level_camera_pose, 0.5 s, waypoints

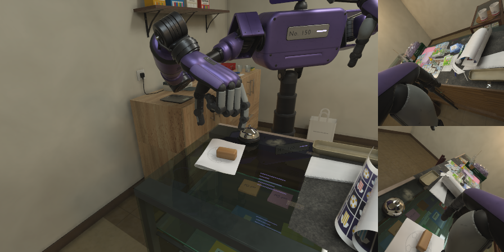R 88 283 682, 0 100 -1, 89 0 -46, 81, tips 26 8 218, 26 155 219, 11 76 130, -17 70 116, -38 68 104. L 696 160 838, 0 100 0, -17 0 99, 168, tips 26 19 216, 37 -182 218, 7 -183 219, -22 -184 213, -49 -181 180. Camera 423, -3 39 92, 100 7 0
R522571421500600499589500454081t500500500i500500500m500500500r500500500l500500500 L674540459500600500483500599168t500500500i500500500m500500500r500500500l500500500

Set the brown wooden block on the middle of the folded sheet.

R516562424500600500589500454081l501500500
